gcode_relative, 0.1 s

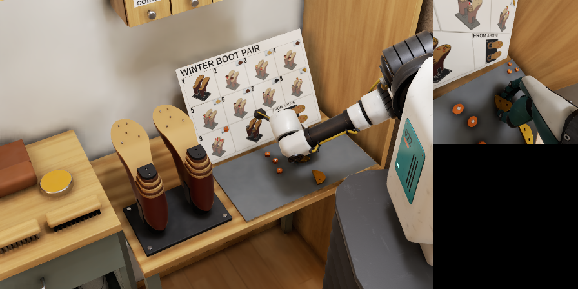R 108 -587 762, 0 0 -100, -71 -70 0, 27, tips 15 27 124, 24 68 125, 6 70 125, -10 41 59, -22 41 54. Base. Camera 368 581 1912, -1 -73 -68, -100 6 -4

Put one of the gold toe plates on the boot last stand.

G91 G1 X0.0 Y0.0 Z0.0 A0.0 B0.0 C0.0 S27.2
M100 (thumb) -0.9 -4.1 1.0
M100 (index) 0.0 2.1 0.0
M100 (middle) 0.0 3.1 0.1
